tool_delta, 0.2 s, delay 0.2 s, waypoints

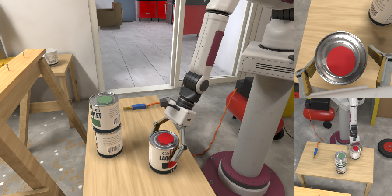R 59 510 567, -42 87 -26, -53 0 85, 136. Camera 1092, 0 46 89, 100 0 0

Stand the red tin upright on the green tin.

R501500500500500500463
